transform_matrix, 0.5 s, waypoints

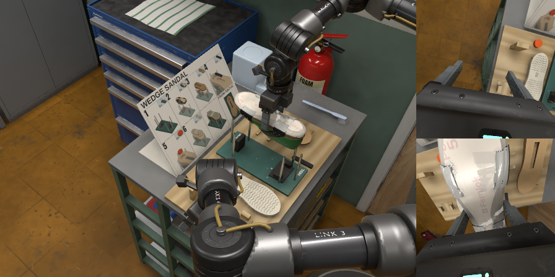R 533 -87 256, 0 0 -100, -11 -99 0, 75. L 580 272 167, 39 -4 -92, -11 -99 0, 98. Base. Camera 251 726 1096, 36 -56 -74, -85 -53 0
right matrix: 0.994 -0.105 -0.003 0.533 -0.105 -0.994 0.004 -0.087 -0.004 -0.003 -1.000 0.256; gripper: 0.075
left matrix: 0.915 -0.110 0.389 0.580 -0.101 -0.994 -0.044 0.272 0.392 0.001 -0.920 0.167; gripper: 0.098
base: 0.000 0.000 0.000

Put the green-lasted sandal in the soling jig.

right matrix: 0.992 -0.114 -0.047 0.537 -0.113 -0.993 0.030 -0.089 -0.051 -0.024 -0.998 0.168; gripper: 0.065
left matrix: 0.914 -0.110 0.389 0.579 -0.101 -0.994 -0.044 0.272 0.392 0.001 -0.920 0.167
